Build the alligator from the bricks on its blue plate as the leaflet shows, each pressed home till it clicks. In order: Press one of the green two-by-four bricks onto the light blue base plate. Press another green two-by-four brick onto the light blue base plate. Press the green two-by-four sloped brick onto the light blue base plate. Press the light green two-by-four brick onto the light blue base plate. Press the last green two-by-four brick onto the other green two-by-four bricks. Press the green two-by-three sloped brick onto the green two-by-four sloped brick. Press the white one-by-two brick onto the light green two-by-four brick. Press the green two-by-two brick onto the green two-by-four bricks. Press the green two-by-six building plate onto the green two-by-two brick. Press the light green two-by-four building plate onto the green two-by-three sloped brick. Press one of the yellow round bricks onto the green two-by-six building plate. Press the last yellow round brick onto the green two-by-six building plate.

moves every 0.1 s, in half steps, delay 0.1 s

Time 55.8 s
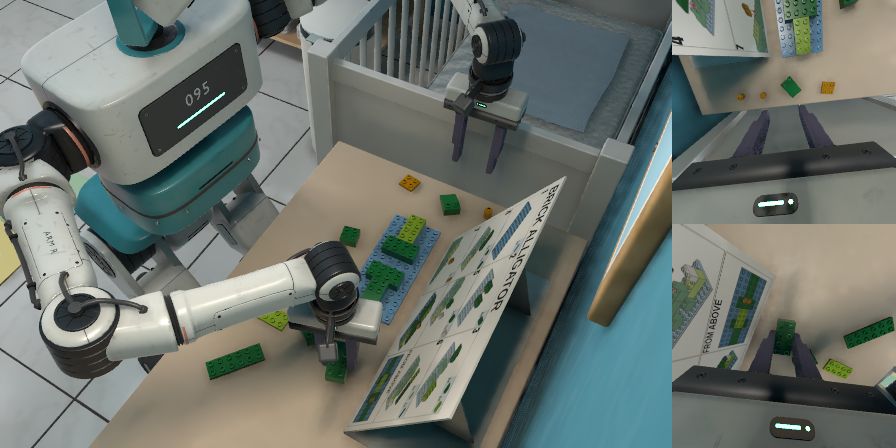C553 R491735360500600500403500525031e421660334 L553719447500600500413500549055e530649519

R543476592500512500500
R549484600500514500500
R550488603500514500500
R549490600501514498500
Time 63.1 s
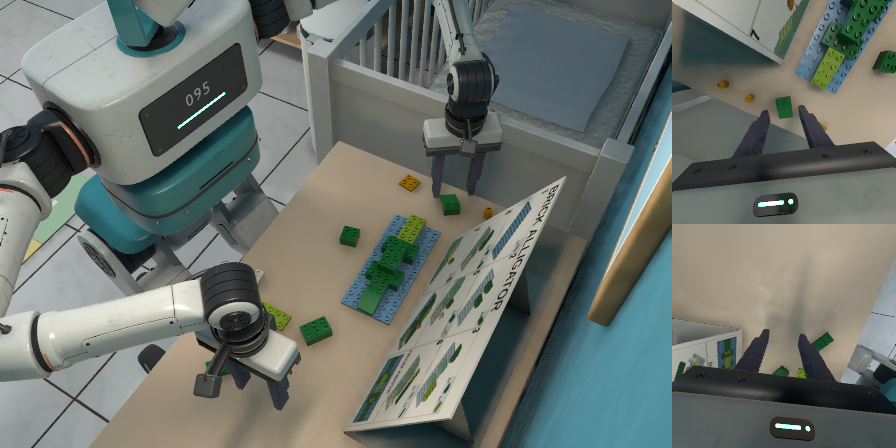C553 R463719337500600500413500549055e389654323 L545734443500600500400500493055e532652515

R500500500 L498540499
L500534500
L500522500
L500512500
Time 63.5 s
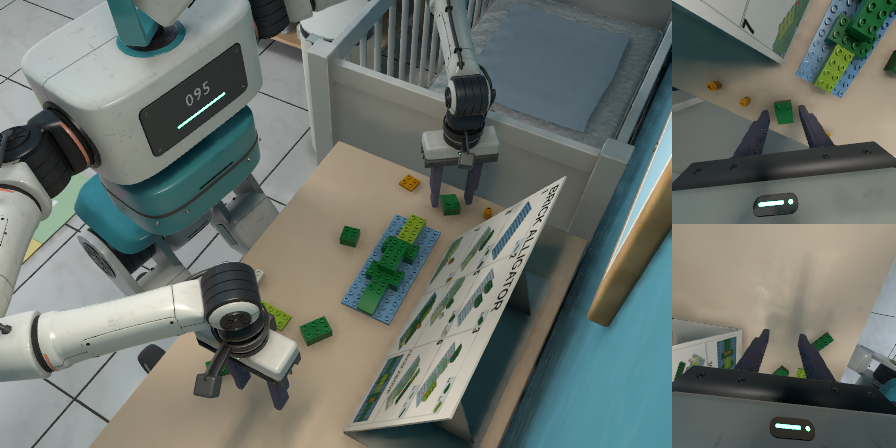C553 R463719337500600500413500549055e389654323 L544742443500600500400500492055e533655514

L500506500
hold
hold
L500498500500500500460
L500498500500500500460
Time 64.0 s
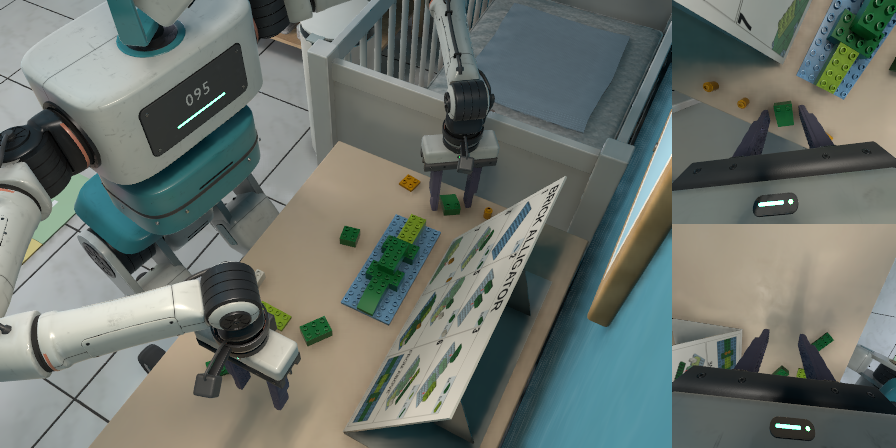C553 R463719337500600500413500549055e389654323 L544744443500600500400500492055e533655514

L500500500500500500460
hold
hold
L500500500500500500462
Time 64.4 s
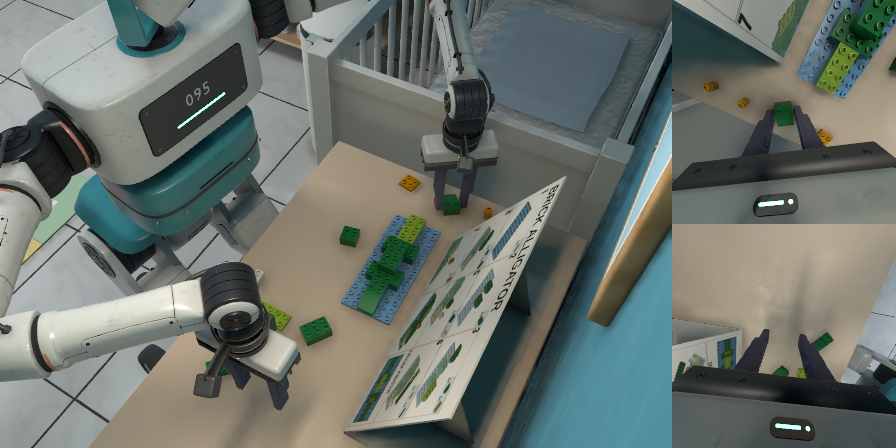C553 R463719337500600500413500549055e389654323 L545743443500600500400500492031e533655514

hold
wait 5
L500484500
L500464500500498500500
L500440500500488500500
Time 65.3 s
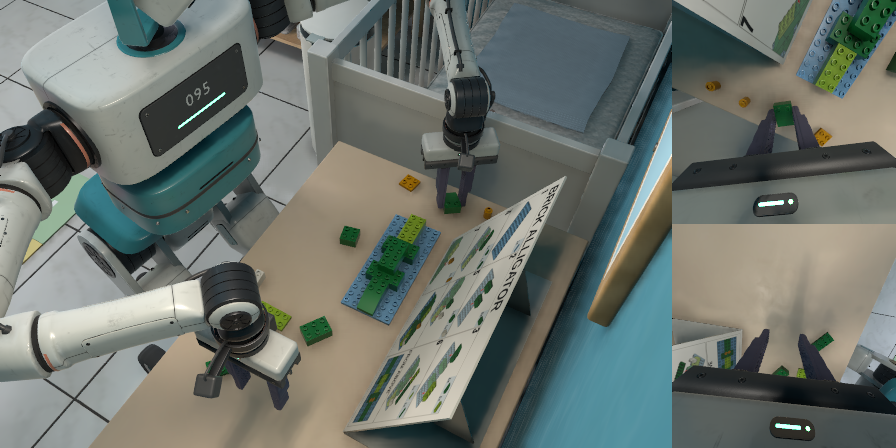C553 R463719337500600500413500549055e389654323 L545740443500600500400500491031e532654515

L500420500500476500500e494468506
L500398500499464502500e491460507
L500382500499454502500e490458503
L500376500502450501500
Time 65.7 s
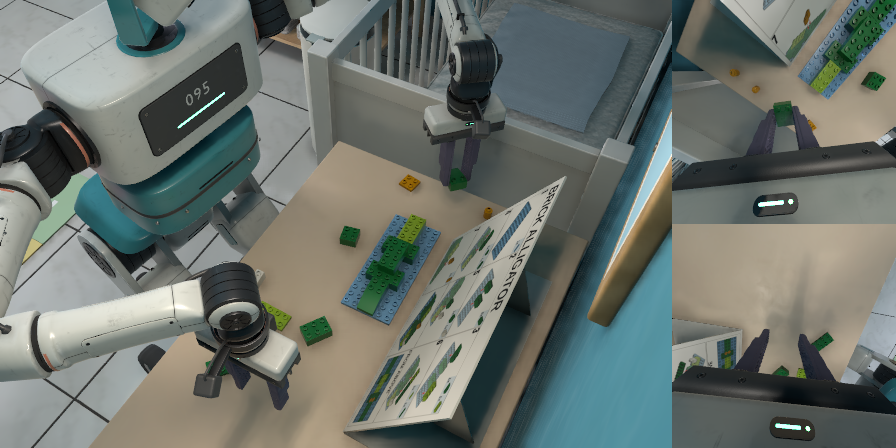C553 R463719337500600500413500549055e389654323 L545718443500600499406500465031e530646517

L500376500502450501500
L500376500502450501500
L499376497502450501500e487448483
L493378489500450500500e486442474
